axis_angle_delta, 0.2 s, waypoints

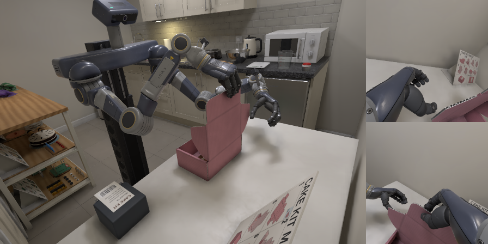R 602 60 297, 17 29 -94, 97 11 21, 0, tips 18 39 124, 22 52 126, 8 49 124, -12 46 121, -27 48 109. L 666 174 154, -4 -88 -47, -100 5 -1, 57, tips 15 -11 124, 21 -83 126, 4 -83 125, -12 -83 121, -28 -86 110. Base. Camera 943 -572 546, -62 65 -45, 76 65 -11

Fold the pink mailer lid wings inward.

right position: 0.0 0.0 -0.5; rotation: -0.62 0.42 -0.66 0.9; thumb: 0.0 3.7 -2.1; index: -0.3 -2.4 -1.3; middle: -0.3 -0.9 -0.5; ring: 0.1 -0.3 -0.2; little: 0.0 0.1 0.1
left position: 0.0 0.0 0.0; rotation: -0.01 0.28 -0.96 0.1; thumb: 0.0 0.0 0.0; index: 0.0 0.0 0.0; middle: 0.0 0.0 0.0; ring: 0.0 0.0 0.0; little: 0.0 0.0 0.0
base: 0.0 0.0 0.0
